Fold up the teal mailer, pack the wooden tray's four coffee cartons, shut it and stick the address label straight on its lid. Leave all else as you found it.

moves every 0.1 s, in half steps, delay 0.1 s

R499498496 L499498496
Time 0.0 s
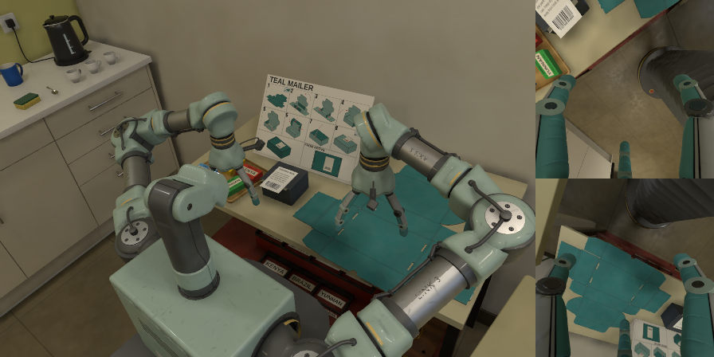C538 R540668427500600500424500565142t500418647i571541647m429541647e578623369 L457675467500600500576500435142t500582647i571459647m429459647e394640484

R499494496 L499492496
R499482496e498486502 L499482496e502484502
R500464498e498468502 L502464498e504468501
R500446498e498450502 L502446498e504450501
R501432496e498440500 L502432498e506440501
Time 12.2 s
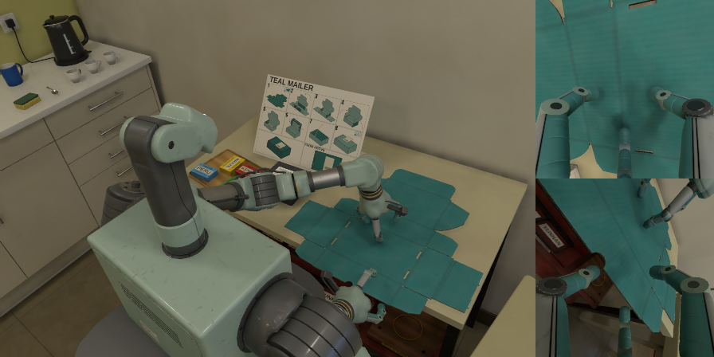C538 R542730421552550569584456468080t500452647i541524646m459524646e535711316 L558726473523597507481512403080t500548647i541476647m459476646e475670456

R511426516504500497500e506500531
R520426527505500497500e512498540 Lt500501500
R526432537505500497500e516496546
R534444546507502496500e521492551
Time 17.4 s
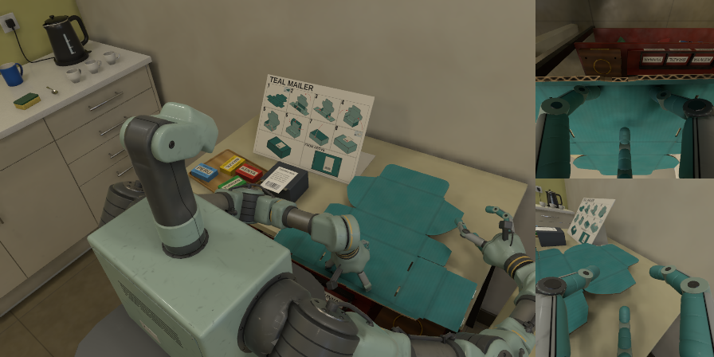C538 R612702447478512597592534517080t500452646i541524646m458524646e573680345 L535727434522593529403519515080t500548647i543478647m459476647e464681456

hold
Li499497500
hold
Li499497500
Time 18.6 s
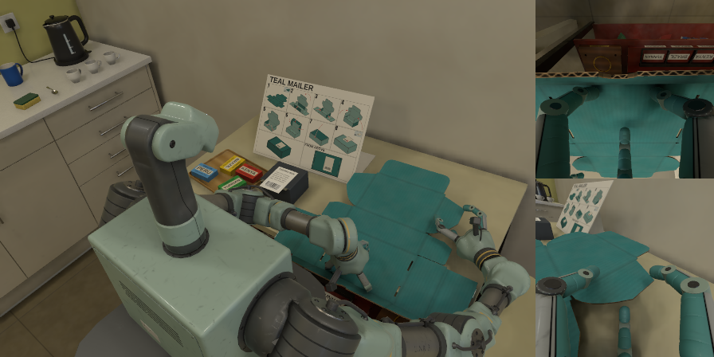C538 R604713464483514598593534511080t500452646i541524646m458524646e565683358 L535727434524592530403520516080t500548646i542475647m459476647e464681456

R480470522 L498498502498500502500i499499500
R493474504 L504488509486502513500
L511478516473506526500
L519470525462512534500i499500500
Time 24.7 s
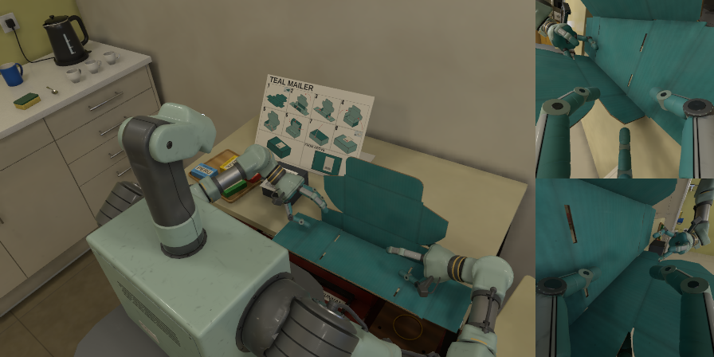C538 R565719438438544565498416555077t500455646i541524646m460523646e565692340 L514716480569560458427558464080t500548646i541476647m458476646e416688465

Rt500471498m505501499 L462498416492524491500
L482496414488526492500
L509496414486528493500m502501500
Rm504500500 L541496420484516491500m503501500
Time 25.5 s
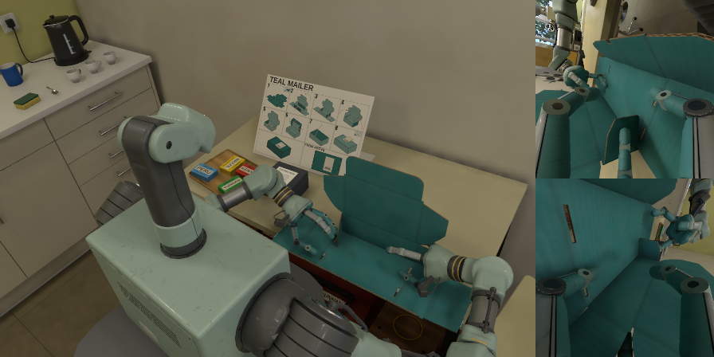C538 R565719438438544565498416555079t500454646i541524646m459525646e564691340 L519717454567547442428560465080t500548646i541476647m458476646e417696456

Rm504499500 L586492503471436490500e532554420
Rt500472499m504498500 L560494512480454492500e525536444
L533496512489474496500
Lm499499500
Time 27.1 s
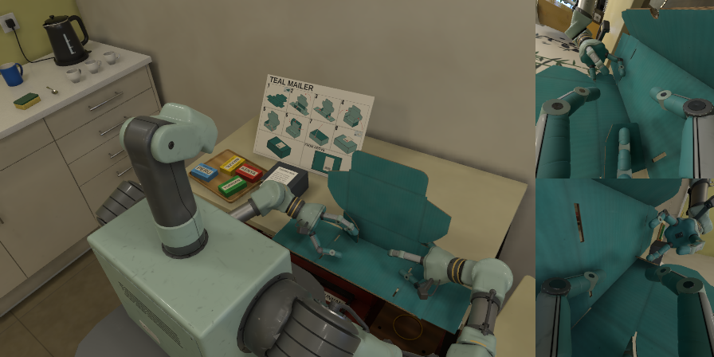C538 R566720438439544565497416554072t500462645i536521646m456529646e564692339 L529716453579540453439557445081t500548647i541476647m457475647e420702449

Rm502496500 L374484551534540487500m501501500e431458543
Rm502496500 L392474543533520471500e420488500
Ri501501500m502496500 L407470534534506458500e414510469
Rt500491502 L412480500546502454500m501501500e392518443
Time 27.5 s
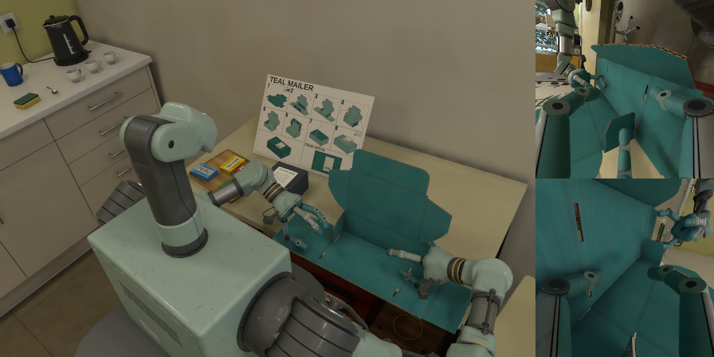C538 R565720438438544565497416554076t500462645i539522646m455529646e564692339 L506714461567547443432570478081t500548647i541476647m457475646e404694457

Ri501501500 L408500450559500449500e359516413
L413516404567498449500e345512391
L457520401554498462500e397514407
L511510426
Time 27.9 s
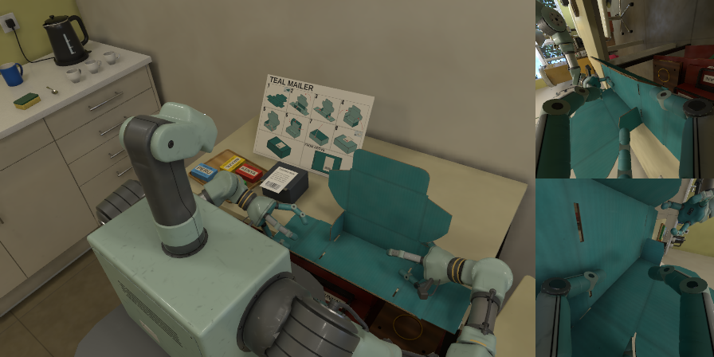C538 R565720438438544565497416554076t500462645i540523646m454529646e564692339 L493714456579543456452588500080t500548647i541476647m458476646e387696446

Rm502497500 L554488483511504492500
L570468531501508496500
L577460556499512496500
L584464552497512496500
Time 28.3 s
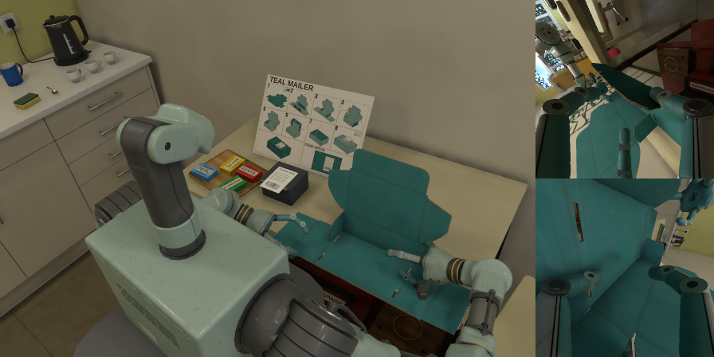C538 R565720437438544565497416554077t500461645i540523646m454529646e564692340 L497714449583540461461591513080t500548647i541476647m458476646e386698442

L594476528497514496500
L598484500497516496500t500499500
L591488467500520498500e604510519
L577490439500526500500e592508512
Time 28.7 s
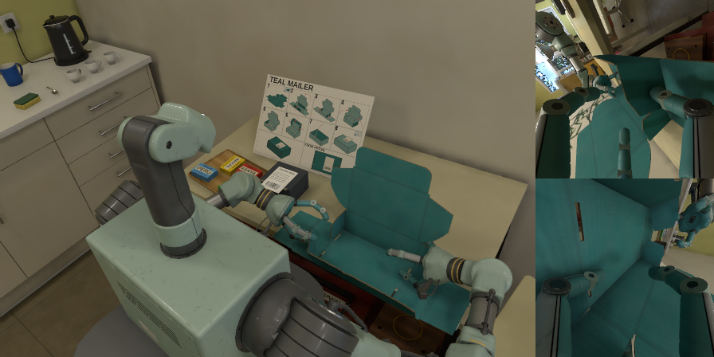C538 R565720438438544565498416554077t500462645i540523646m453529646e564692339 L512709456580538453464592514080t500549647i541476647m458476646e402698452

L554496415501532504500e577504509
L532504406499538506500t500498500e563498509
L510512412500536508500e546496507
L500518429499532506500
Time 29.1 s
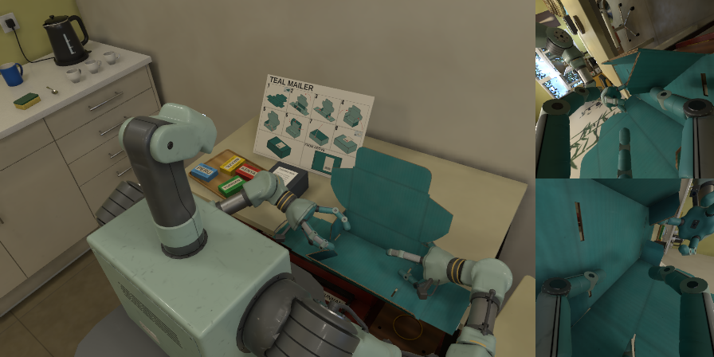C538 R565720438438544565498416554077t500462645i540523646m453529646e564692339 L522708444571539441466592520080t500548647i541476647m458476646e416698454

L495514454501520504500
hold
hold
Lt500501500
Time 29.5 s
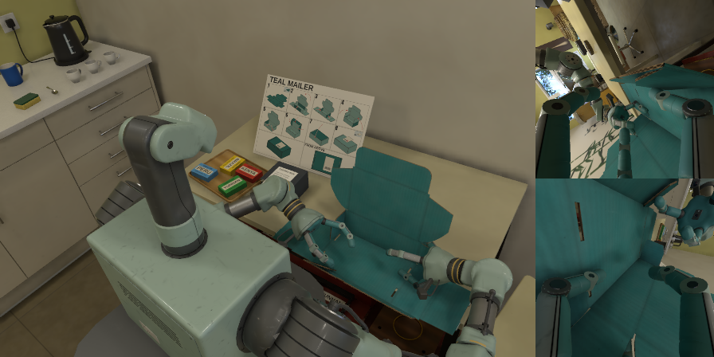C538 R565720438438544565498416554077t500462645i540523646m453529646e564692339 L522711434560541431467591525079t500547646i541476647m458476646e420698454

hold
Lt500502500
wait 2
L498484529499484496500
L493470563499468494500
L469468598500454492500t500502500
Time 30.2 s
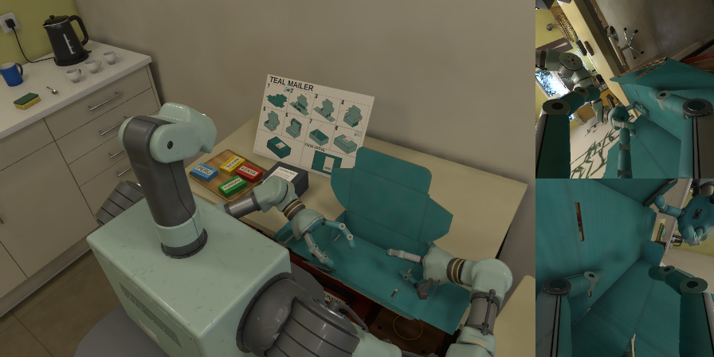C538 R565720438438544565498416554077t500462645i540523646m453529646e564692339 L522711435561541432467591524079t500547646i541476647m458476646e419698454

L443476610501452494500
L419482592501464496500t500501500e405490493
L409482562497478496500t500499500e406486491
L406492538483474497500e402494471
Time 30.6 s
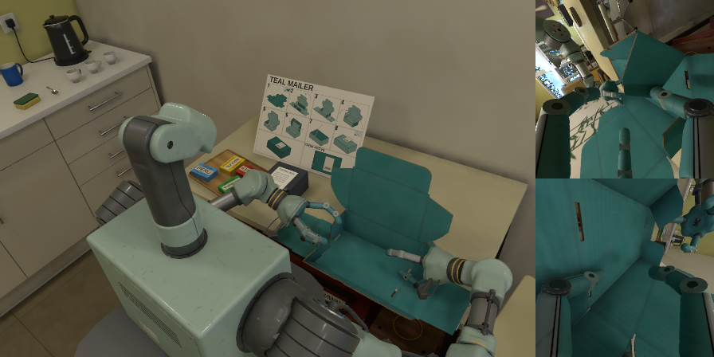C538 R565720438438544565498416554077t500462645i540523646m453529646e564692339 L513706453578538451465592515080t500549646i541476647m458476646e402697453

L404512530465458499500e392504443
L403534526441436502500e384518403
L404546520425422501500
L406552499415420503500
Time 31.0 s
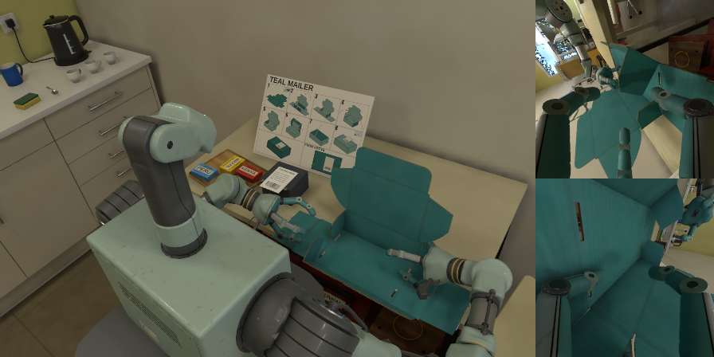C538 R565720438438544565498416554077t500462645i540523646m453529646e564692339 L500707458587531462464593494080t500548646i541476647m458476646e388697446

L410552478413426504500
L414548461419438502500
L425540454429450500500
L448526464453468499500
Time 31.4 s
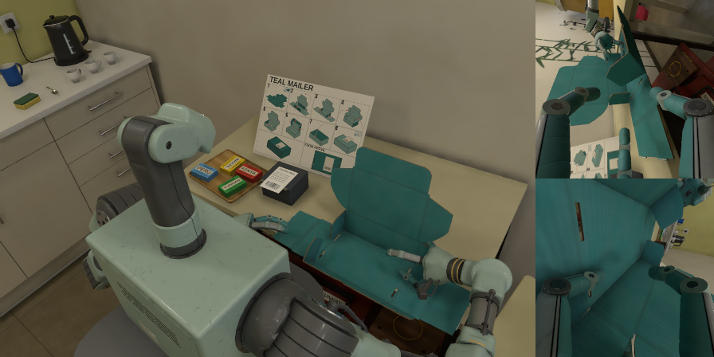C538 R565720438438544565498416554077t500462645i540523646m453529646e564692340 L485716458597522489477575438080t500548646i541476647m458476646e371699423

hold
hold
hold
hold
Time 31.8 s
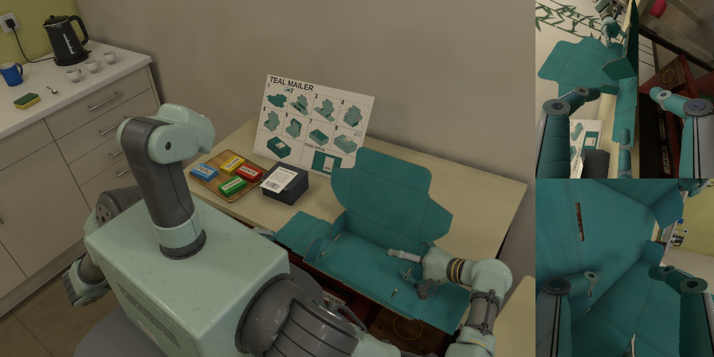C538 R565720438438544565498416554077t500462645i540523646m452529646e564692340 L478719454598520499487560421080t500548646i541476647m458476646e365697413

Rm509493501
Rm513489500
Rm514488500
Rm515487499
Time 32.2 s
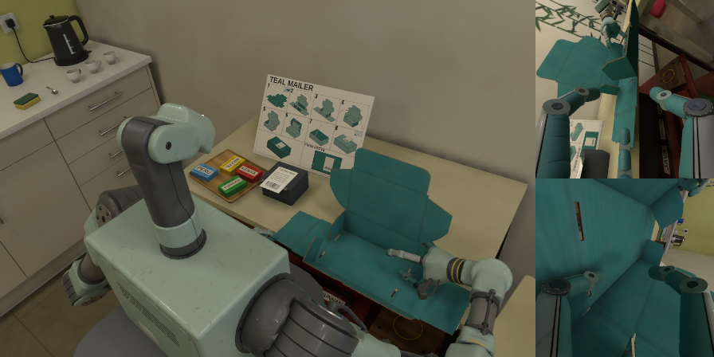C538 R565720438438544565498416554075t500461645i540523646m455527647e564692340 L478719454598520499487560421080t500548646i541476647m458476646e365697413

Rm515486498
Rm513487498
hold
hold
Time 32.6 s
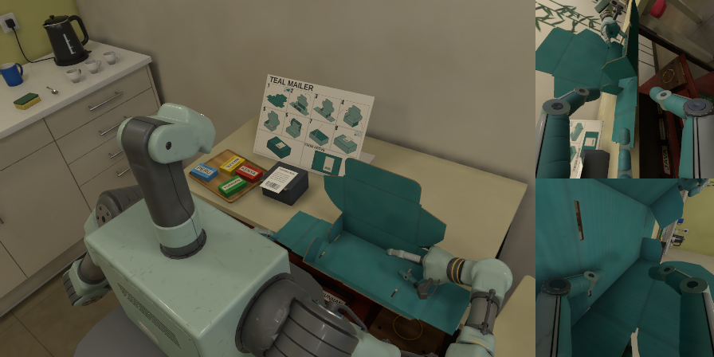C538 R565720438438544565498416554069t500461645i540523646m463521647e564692340 L478719454598520499486560421080t500548646i541476647m458476646e365698413

hold
Lt500501500i516491499
hold
Li515492499
Li510495499
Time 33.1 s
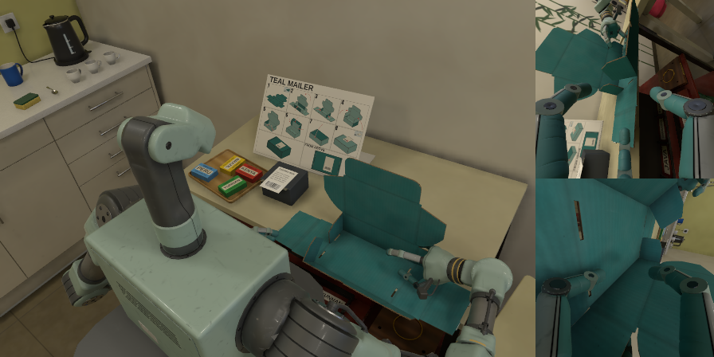C538 R565720438438544565498416554069t500461645i540523646m463521647e564692340 L478719454598520499486560421090t500549646i554469647m458476646e365697413

Li506497500
Li503498500
hold
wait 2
L496518499494498501500
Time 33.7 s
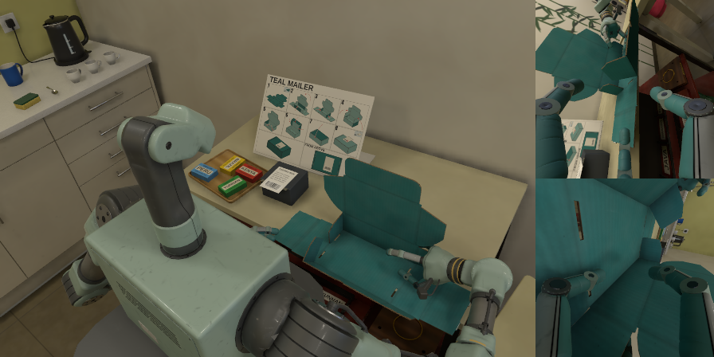C538 R565720438438544565498416554069t500461645i540523646m463521647e564692340 L478719454598520499486560421096t500549646i561465646m458476646e365697413

L492538502486498501500
L490556502482498502500
L495556505484498499500
L517544525490498500500
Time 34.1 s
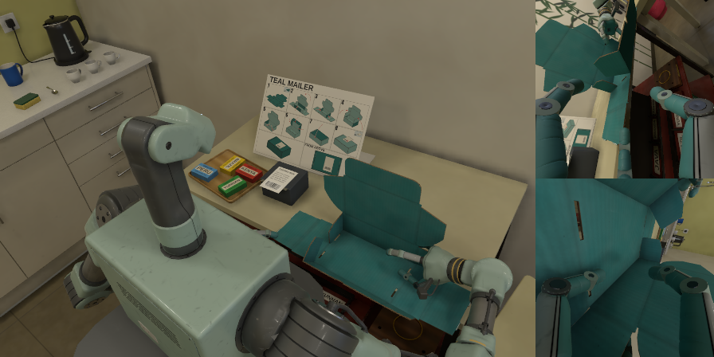C538 R565720438438544565498416554069t500461645i540523646m463521647e564692340 L477725454598521498487554417096t500549646i561465646m458476646e366699412

L540524545498498500500
L541484541523504501500
L530448526547510501500
L537430533567518500500
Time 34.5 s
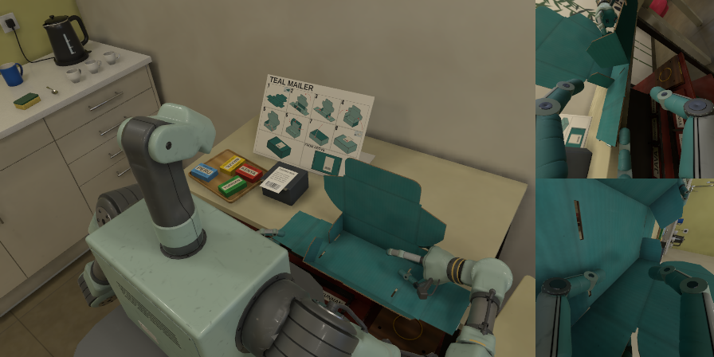C538 R565720438438544565498416554069t500461645i540523646m463521647e564692340 L482728460598521498487557419096t500549646i561465646m458476646e372702415

L558432551571522500500
L575446546559524500500e565512578
L576460521544524503500m501498501e563510567
L570470492529520504500m501496501
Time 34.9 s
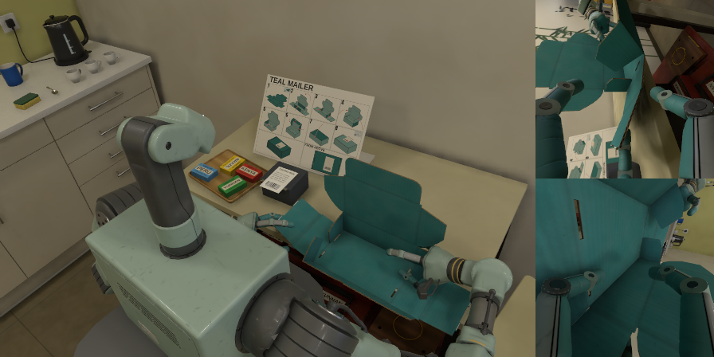C538 R565720438438544565498416554069t500461645i540523646m463520647e564692340 L491718467597522494479582447096t500549646i561465646m457477646e378703425

L559474478525516501500m502495501
L539478470538518486500e544526485
L517480466559522467500m503498500e545538450
L501484465574526454500m504502499e547542433
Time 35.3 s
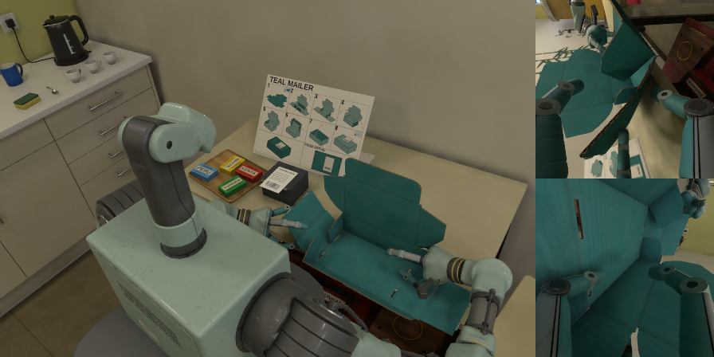C538 R565720438438544565498416554069t500461645i540523646m464520647e564692340 L500714463597521488476591465097t500549646i561465646m457473647e385704430

L493486467576524452500m504505498e547536441
L492490469572522454500m504507498
L492494471569520457500m502506498
L497496468574520464500m500502500
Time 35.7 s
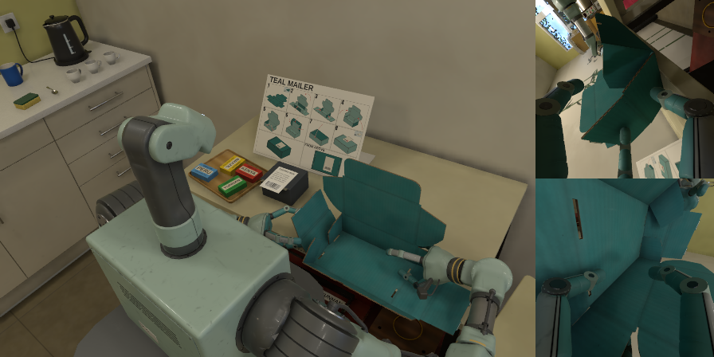C538 R565720438438544565498416554068t500461645i540523646m464520647e564692340 L499712457598499478503599512094t500549646i561465646m460480645e394712418

L508496458592522479500m498497501
L520498449604516497500m498492503
L535500444595492517500m500489502e521514445
L545500450577470527500m501488502e530520406
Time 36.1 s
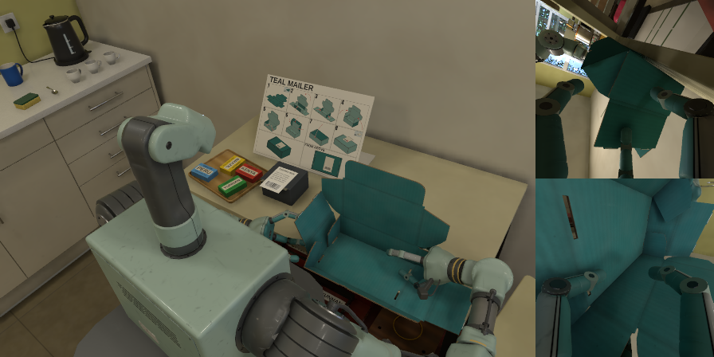C538 R565720437438544565498416555065t500463645i540523646m467516646e564692339 L501713450595506471513580559094t500549646i561465646m460477646e398713415

Rm486513500 L548492468553466530500m499488502e537520421
Rm485518501 L547488488536476534500m495491502e541512471
Rm486520500 L549484508522488538500m489495501e547506529
Rm485517498 L555484521515494544500m481498501
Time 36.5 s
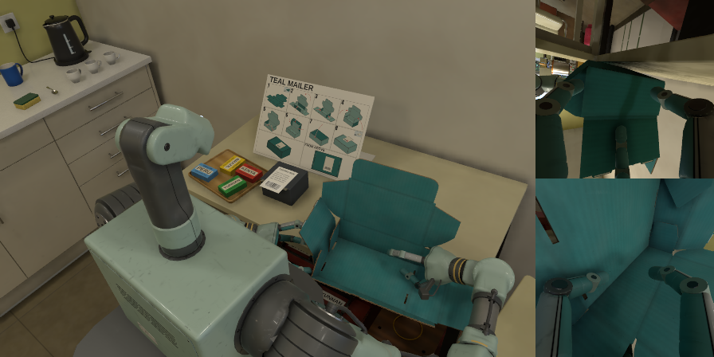C538 R566719437438545565497416555072t500467644i540523646m456528647e564691339 L506712447596525489493563577093t500549646i561465646m465473647e402716405

Rm492507498 L567480529514502558500m476499499
Rm500495500 L571478536513506573500m485502498e602464679
L566482531514506589500i491501503m502504499e625438701
Rm505495501 L558490523514500597500i482502505m510504499e646412694
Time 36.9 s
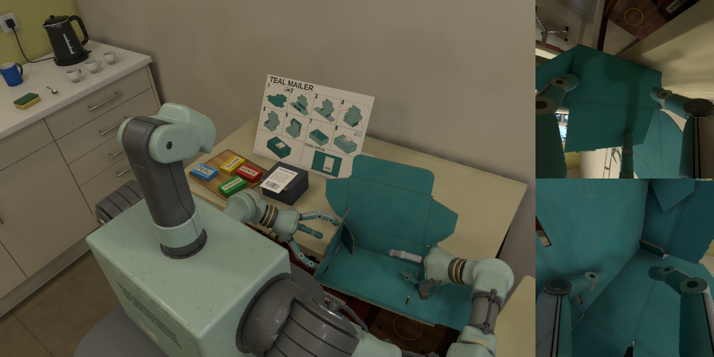C538 R566720437438544565498416555082t500463645i540523646m446534645e564692340 L516711451582556489477552582111t500549646i571464644m444474646e413714422

Rm503500501 L545496511509492604500i478501505e657384678
Rm503502501 L538502504503484605500m504502500
L526502505485476597500i476499505m500501500
L518500509466468581500i478496504m497502500
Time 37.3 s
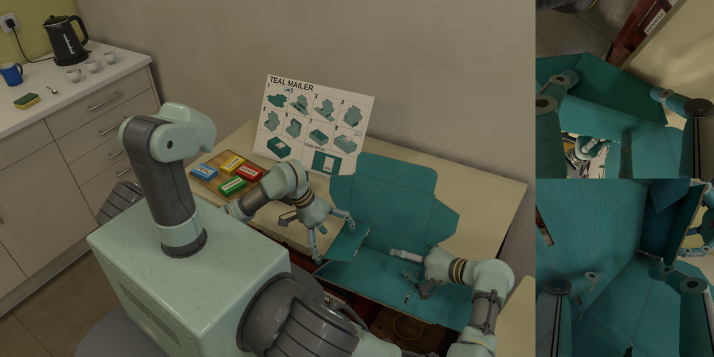C538 R566720437438544566499416555083t500463645i540523646m445533645e564692340 L522713452538592492454526585106t500549646i573468645m451475645e436698452

L509494514452464555500
L508496519450464535500
L512502520467462519500
L513508522494464511500i492499501e518492500
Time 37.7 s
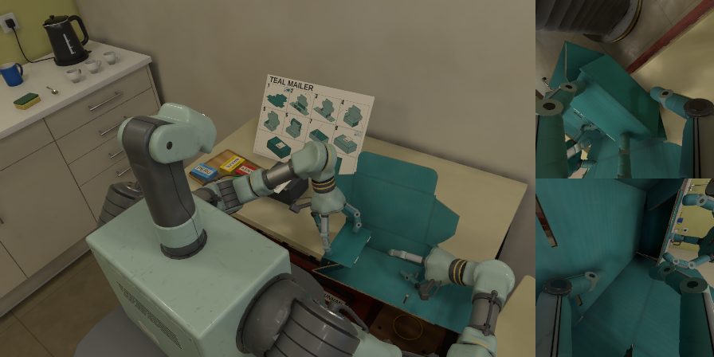C538 R566720437438543565499416554083t500462646i540523646m445535645e564692340 L523711453513596475436528571098t500549646i555463648m452471644e449680465

L508512517516468507500e511504494
L504514511527476505500e508508490
L500512508523484503500e505506493
L497512505515490503500
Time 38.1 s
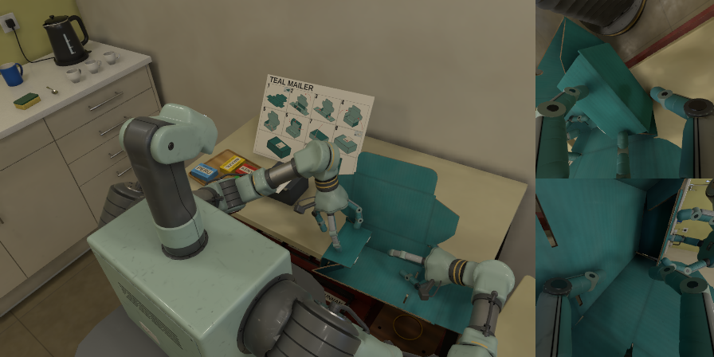C538 R566720437438543566499416554083t500462646i540523646m445535645e564692339 L525711455516597483426523563094t500549646i551463648m455470644e451680465

Li498501500m496505501
Li495502501m500502500
Li494503501m502502500
Li493503501
R494508499500498498500t500495501m502500501 Li492504501m504501501
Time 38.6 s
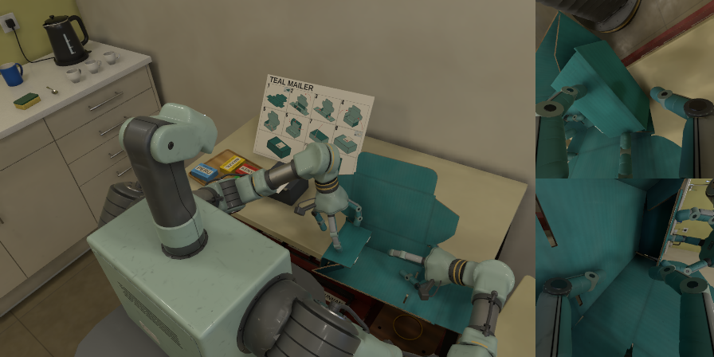C538 R566720437438543566499416554083t500462646i540523646m445535645e564692339 L525711456516598487425521562097t500549646i553462648m450473644e451680465

R499506494500496498500t500499500m501500500 Li491505501
R504504489500492500500i501501500m499500500
R509500482500490500500
R512498479500492500500
R514498481500494500500
